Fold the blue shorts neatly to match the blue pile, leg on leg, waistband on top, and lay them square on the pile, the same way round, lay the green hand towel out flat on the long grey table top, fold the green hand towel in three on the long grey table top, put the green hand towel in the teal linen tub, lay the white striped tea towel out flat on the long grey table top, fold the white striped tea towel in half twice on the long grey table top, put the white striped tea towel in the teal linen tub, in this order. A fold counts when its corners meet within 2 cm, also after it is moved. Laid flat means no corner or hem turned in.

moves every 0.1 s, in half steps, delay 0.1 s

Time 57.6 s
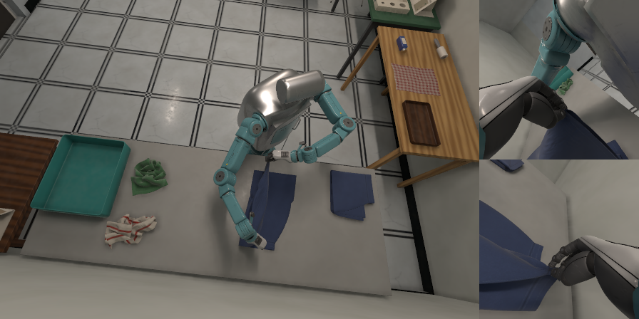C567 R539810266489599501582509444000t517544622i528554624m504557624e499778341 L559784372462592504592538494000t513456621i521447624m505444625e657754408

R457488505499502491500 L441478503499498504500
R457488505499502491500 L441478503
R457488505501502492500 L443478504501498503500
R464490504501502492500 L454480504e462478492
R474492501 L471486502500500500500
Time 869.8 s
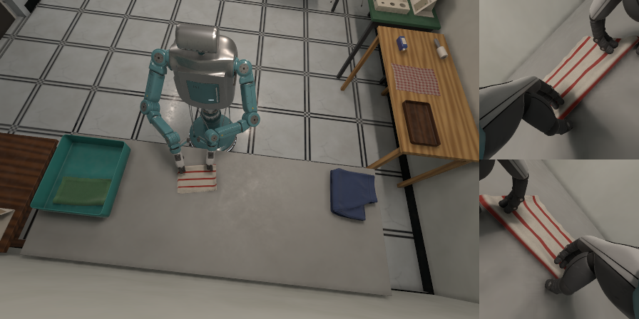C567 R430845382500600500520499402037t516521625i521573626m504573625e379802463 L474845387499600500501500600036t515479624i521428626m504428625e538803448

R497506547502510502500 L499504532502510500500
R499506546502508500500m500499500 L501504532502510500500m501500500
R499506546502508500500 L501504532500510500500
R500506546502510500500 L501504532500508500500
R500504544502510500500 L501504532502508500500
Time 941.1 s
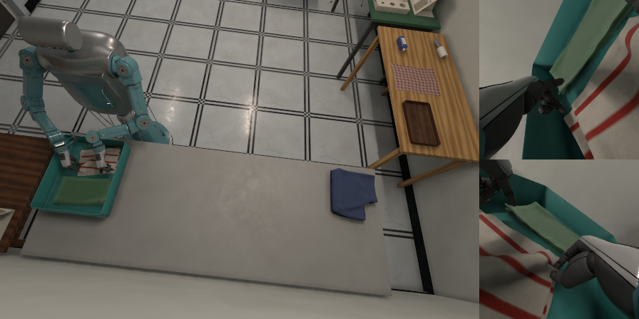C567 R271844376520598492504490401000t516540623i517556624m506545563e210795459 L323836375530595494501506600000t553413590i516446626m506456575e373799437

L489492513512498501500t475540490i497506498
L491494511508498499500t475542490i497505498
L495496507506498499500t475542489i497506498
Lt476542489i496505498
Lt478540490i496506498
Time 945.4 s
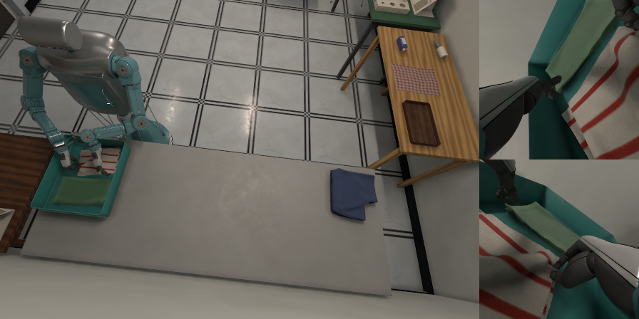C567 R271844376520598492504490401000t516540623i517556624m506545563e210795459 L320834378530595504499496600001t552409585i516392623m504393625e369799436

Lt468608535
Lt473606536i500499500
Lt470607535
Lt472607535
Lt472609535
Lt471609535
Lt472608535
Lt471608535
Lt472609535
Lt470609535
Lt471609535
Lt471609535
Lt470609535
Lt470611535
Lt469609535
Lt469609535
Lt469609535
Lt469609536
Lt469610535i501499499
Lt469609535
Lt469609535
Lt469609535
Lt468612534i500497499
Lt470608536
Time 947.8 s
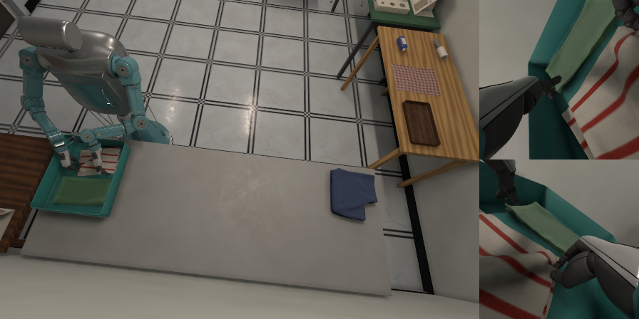C567 R271844376520598492504490401000t516540623i517556624m506545563e210795459 L320834378530595504499496600000t552409586i516393623m504394625e369799436

Lt468609535
Lt472607536
Lt468610535
Lt472607537
Lt473608536
Lt472608536
Lt473607536
Lt468613534
Lt472610535
Lt468609536
Lt472607536
Lt470609536
Lt472608536
Lt472609536
Lt470610536
Lt471609536
Lt470608536
Lt472610535
Lt470610535
Lt471609536
Lt471610535
Lt469610535
Lt470611535
Lt469609536
Lt469610535i500499500
Lt469610535
Lt469609536
Lt469610535
Lt469610535
Lt469610536
Lt469610536
Lt468613534
Lt470608536
Lt468610536
L498500504t472608536
L497500510500498504500t468610536
L498502518499498508500t472607537
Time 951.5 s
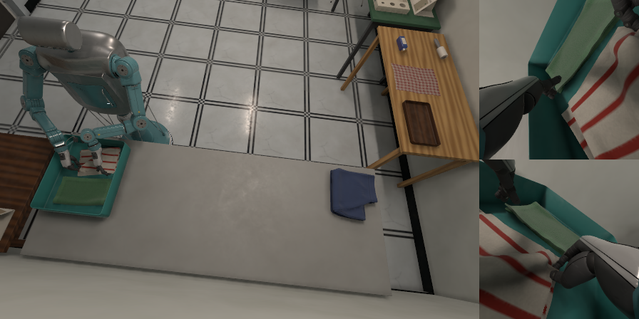C567 R271844376520598492504490401000t516540623i517556624m506545563e210795459 L320834379530595504499496600002t552409586i516390622m504394625e369799436

L498504524499496510500t473608536
L497506528499494510500t472608536
L495508533499494512500t473608537
L497514532499494512500t468613534
L497520528499496512500t472610535
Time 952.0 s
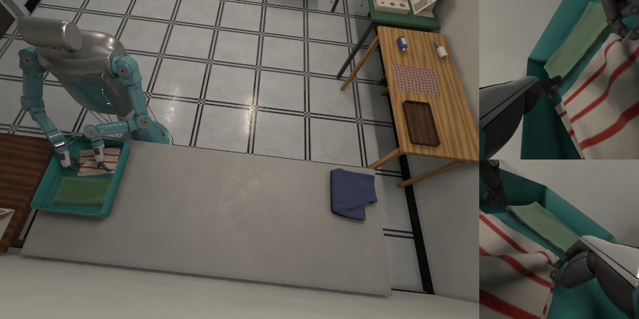C567 R271844376520598492504490401000t516540623i517556624m506545563e210795459 L319835386520598504495497600002t552409585i516390622m504394625e371802441

L498526520499496508500t468609536
L499528510500498504500t472607536i501499500e509504511
L500526502t470609536
L502522500t472608536
L500516500t472610536i499500500
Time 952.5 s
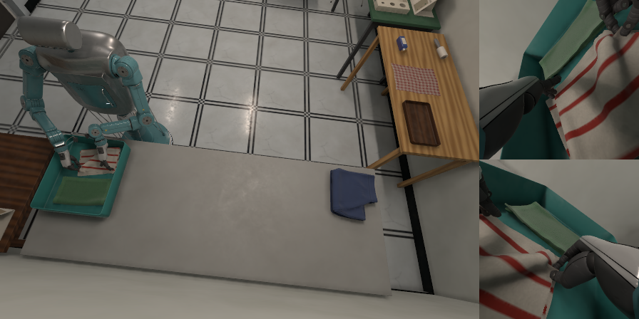C567 R271844376520598492504490401000t516540623i517556624m506545563e210795459 L318842389515599504493497600002t552409586i517389622m504394625e374804446

Lt470610536
Lt471608536
Lt470608536i501502501
Lt473608536
Lt479606537i504505503
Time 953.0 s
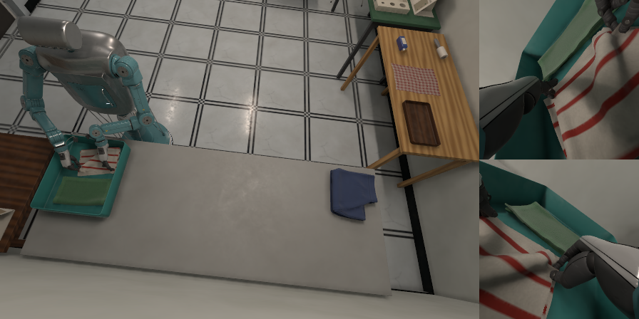C567 R271844376520598492504490401000t516540623i517556624m506545563e211795459 L318843389515599504493497600001t542406587i513387621m503393625e374805446

L502502500t475606536i505505503
Lt477608536m503501500
Lt475607536i505505503
Lt478606536
L500502500t475606536i506506503m503501500
Lt478603537
Lt475604537m504501501
L500502500t477607536i505505503
L502502500t475606536
L504502500t477607536m504502500
L506502499t478603537
L508502499t475605536
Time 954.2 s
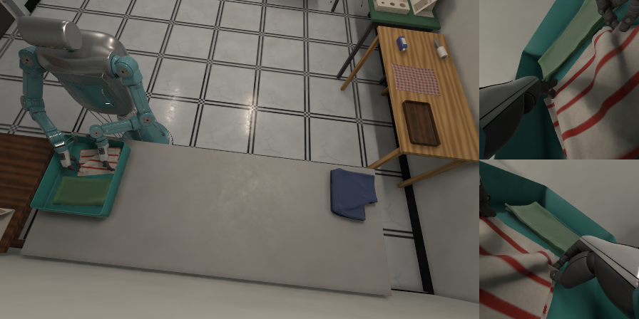C567 R271844376520598491504490401000t516540623i517556624m506545563e211795459 L319843389515599504493497600001t541406587i514387621m504393625e374805447

L510500499t478602537
L510500499t474606536
L510502501t475604536m503503501
L508502501t477607536
L508500499t474606536
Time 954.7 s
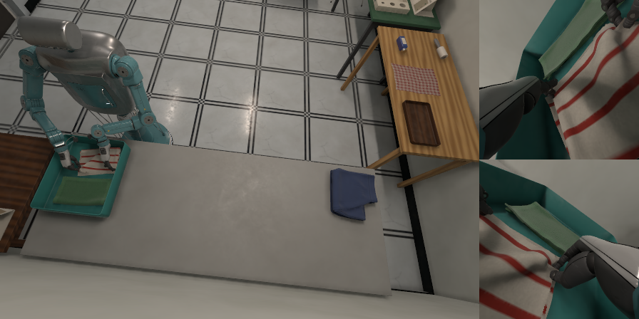C567 R271844376520598492504490401000t516540623i517556624m506545563e211795459 L321843389515599504493497600001t541406587i514387621m504393625e376805447

L506500499t475606535
Lt475606536
Lt479603537m503503501
Lt477604536
Lt479603537m504504502
Lt476605536
Lt479603537
Lt475607535
Lt479603537m503505501
Lt475607535
Lt475607535
Lt477607536
Lt475606536m503505500
Lt476605535
Lt479603537
Lt475606536
Lt476605536
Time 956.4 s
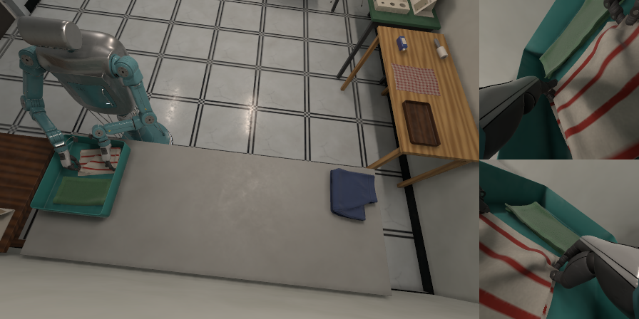C567 R271844376520598492504490401000t516540623i517556624m506545563e211795459 L322843389515599504493497600001t540406587i514387621m504394625e377805447

Lt479603537
Lt475606535
Lt476607535
Lt479603537m504504502
Lt480603537
Lt476606536
Lt478605536m504505501
Lt476604537
Lt478606536
Lt476605536
Lt478607536
Lt476606536m504505501
Lt479603537
Lt476606536
Lt479605536
Lt476604537
Lt479606536
Lt476605536
Lt478607536m504506501
Lt476606536
Lt479603537
Lt476606536
Lt479605536
Lt476604537
Lt479606536
Lt476605536
Lt478607536
L500502500t476606536
Lt479603537
L502502500t476606536
L504502500t479605536m504505501
L506502501t476604537
L508502501t479606536
L508500501t476605536
L510500501t478607536
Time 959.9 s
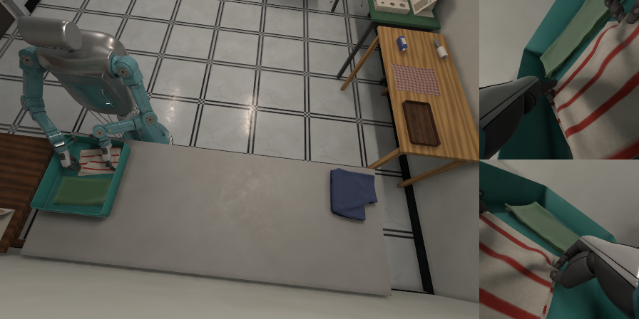C567 R271844376520598491504490401000t516540623i517556624m506545563e211795459 L323843390515599504493497600001t540406587i514387620m504394625e378805448

L510502499t476606536
L508502499t479603537
L506500499t476606536
L506500501t479605536
Lt476604536
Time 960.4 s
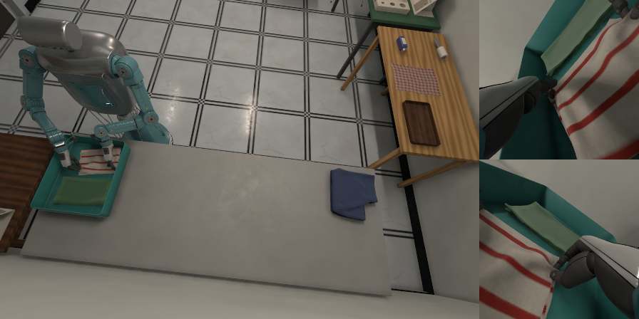C567 R271844376520598492504490401000t516540623i517556624m506545563e211795459 L325843390515599504493497600001t540406587i514387620m504394625e380804448

Lt479606536m501502501
Lt476605536m500501500
Lt478607535m500501500
Lt476606536m501501500
Lt480603537i506508504
Lt476606536
Lt479605536
Lt477604536
Lt480606536
Lt477605536
Lt479607536
Lt477606536
Lt480603537
Lt477606536
Lt480606536
Lt477604536
Lt480606536
Lt477605536
Lt479607536
Lt477606536
Lt480603537
Lt477606536
Lt480606536
R500500500 Lt477604536
R500496500504500500500 Lt480606536
R498496500506500499500 Lt477605536
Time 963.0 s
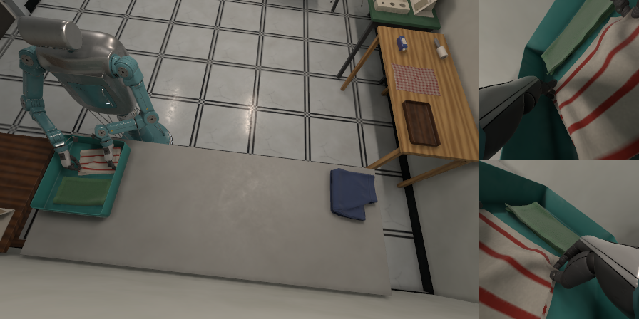C567 R271843376520598492504491401000t516540623i517556624m506545563e210795459 L326843390515599504493497600001t539406587i513387620m502393625e380805449

R496496500506498499500 Lt479607536
R494498503506498499500 Lt477606536
R494500503506500499500 Lt481603537
R496504500506500499500 Lt477606536
R498506498506500499500 Lt478606536
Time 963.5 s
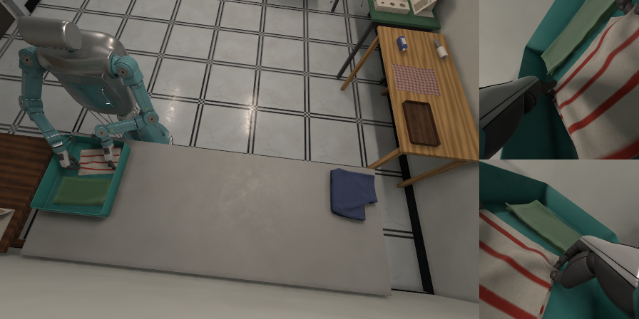C567 R270843377521598497505496400000t516540623i517556624m506545563e210794458 L326843390515599504493497600001t538406587i513387620m502393625e380805449

Lt481603537
R500504500 Lt481603537
Lt478606535
Lt478606536
Lt481603537
Lt478606536
Lt482605535
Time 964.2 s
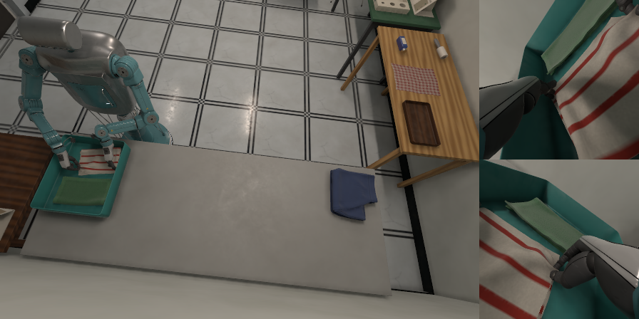C567 R269844377521598500505498400000t516540623i517556624m506545563e210794457 L326843390515599504493497600002t536406588i513386620m502393625e380805449

Lt478607535
Lt478608535
Lt481604536
Lt479604536
Lt480605535
Lt482604536
Lt482604536
Lt483603536
Lt479608535
Lt481607535
Lt483604536
Lt483603536
Lt479607535
Lt480606535
Lt482606535
Lt483604536
Lt480606535
Lt481606535
Lt480606535
Lt482606535
Lt481607535
Lt482606535
Lt484606535
Lt484604536
Lt482606535
Lt482606535
Lt484605536
Lt480607535
Lt481608535
Lt483607535
Lt485604536
Lt483606535
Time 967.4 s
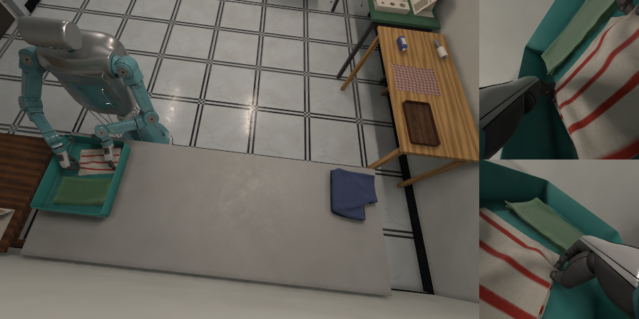C567 R269844377521598500505498400000t516540623i517556624m506545563e210794457 L326843390515599504493497600002t534406588i515384619m503393625e380805449

Lt483606535
Lt485605536
Lt482606535
Lt483606535
Lt485606535
Lt482607535
Lt484606535
Lt486606535
Lt483607534
Lt484606535
R500502500 Lt486606535
R500502496504500500500 Lt483607534
R499502494t500505499m500500501 Lt485606534
R501502494t500501500i500499500m500499504 Lt487606535
R501502494502500500500t500495501i499504501m500497506 Lt483607534
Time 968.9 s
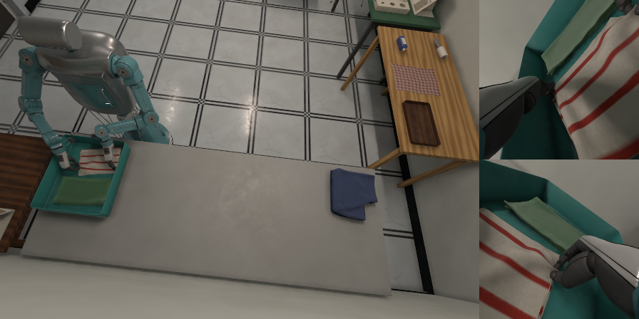C567 R269844376521598501505500400000t516539623i517556624m506545563e210793456 L326843390515599504493497600002t532406588i515384619m503393625e380805449

Rt499492501i498506501m500499509 Lt484606535
R499504494t499490501i498508501 Lt487606535
Rt499490501i498508501 Lt484607534
R500502496t499490501i499509501m500500502 Lt486606534
R500502496t499491501i499508500m500500502 Lt487606535
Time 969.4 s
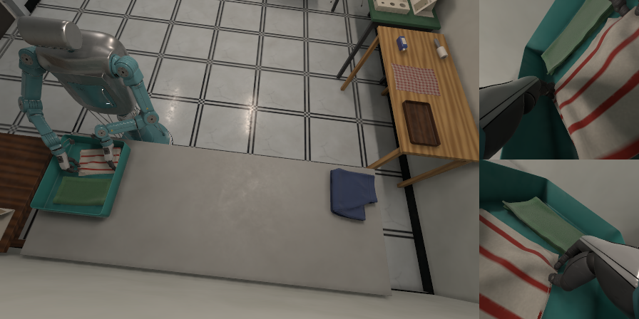C567 R270844375522598502505501400006t516532624i515562625m506544573e211793455 L326843390515599504493497600002t531406588i515384619m503393625e380805449

R500504496498500502500t499491501i499508500 Lt484607534
R500504498t500492501i500506500 Lt485606534
R500504500 Lt488606535
R500504500t500502500i501499500 Lt484607534
Rt500509499i501492499m500500498 Lt485608534
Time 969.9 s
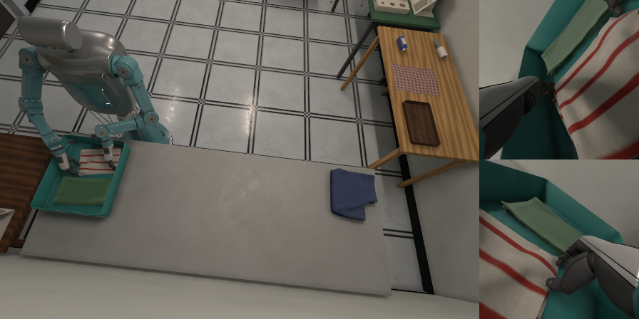C567 R270843374521598501505500400020t516523624i515572625m506544575e211793454 L326843390515599504493497600002t530406588i516384619m503393625e380805449

Rt500514498i501488498m500500497 Lt487606534
Rm500500497 Lt489604535
Rt500508498i501494499m500500497 Lt486606534
Rt500502499i500499500m500500497 Lt487607534
Rt499499500i499501500m500500497 Lt488604536
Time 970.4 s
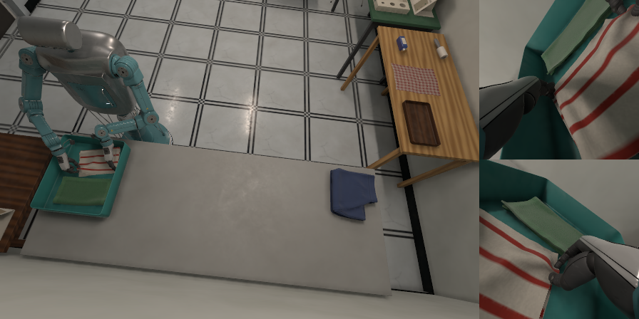C567 R270844374521598501505500400003t516535623i516561624m506544571e211793454 L326843390515599504493497600002t531406588i516384619m503393625e380805449

Rt499498501i499502501m500500497 Lt485606535
R500500500t499497501 Lt487607534
Ri500502501m500500499 Lt488604536
Ri500501500m500500502 Lt485606535
Lt487607534
Rm500500503 Lt488604536
Lt485606535
Ri500501500m500500502 Lt487607534
Rt499498501m500500502 Lt488604536
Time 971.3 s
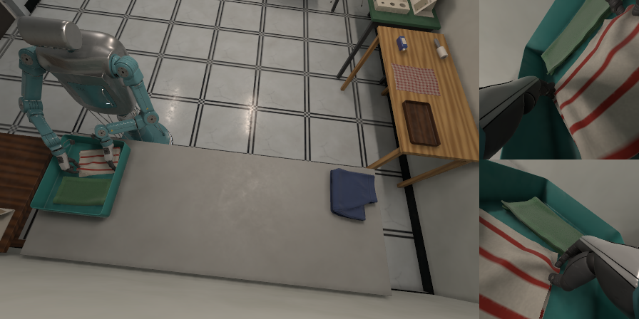C567 R270844374521598501505500400005t516534623i516564625m507544570e211793454 L326843390515599504493497600002t531406588i517384619m504393625e380805449

Lt485606535
Lt487607534
Lt488604536
Rt499498501m500500501 Lt485606535
Lt487607534
Lt489604536
Lt485606535
Lt487607534
Lt488604536i502510505
Lt485606535
Lt487607534
Lt488604535i502513506
Lt485606534
Lt487607534
L500494500t489604536i502510505
L500486500t485606535
L496478496500502502500t487607534
L489472493501502506500t488604536i502513506
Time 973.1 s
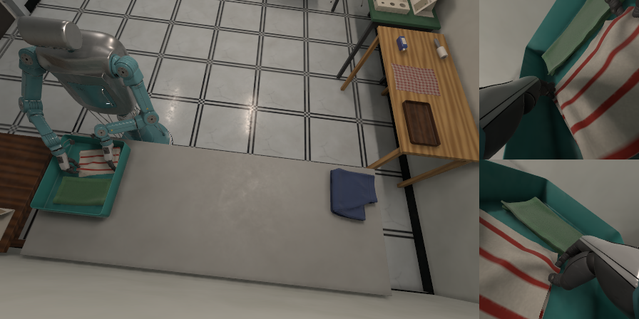C567 R270843374521598501505500400006t516534624i516565625m507543573e211793454 L326843390515599504493497600003t531406588i518382618m504394625e380804448

L483470485501506512500t485606534
L476472480504510518500t487607534i502513505
L471478472504512522500t489603535
L469480471504512524500t485605534i502509502
L469484469504512524500t488606534i502509502
